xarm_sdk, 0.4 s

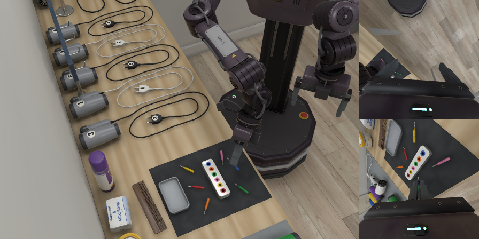R 686 17 67, 54 -7 -84, -84 1 -54, 5. L 537 192 222, 0 0 -100, 0 100 0, 110. Camera 1309 145 1064, -56 -27 -79, -38 92 -4
right.set_servo_cartesian([686.5, 16.5, 67.5, -147.4, -3.3, -92.6])
right.set_gripper_position(42)
left.set_servo_cartesian([537.0, 192.0, 221.9, -180.0, -0.1, 180.0])
left.set_gripper_position(850)

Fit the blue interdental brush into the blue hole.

right.set_servo_cartesian([687.1, -9.3, 68.5, -145.6, -24.1, -77.6])
right.set_gripper_position(0)
left.set_servo_cartesian([536.8, 191.8, 222.0, -180.0, -0.1, 180.0])
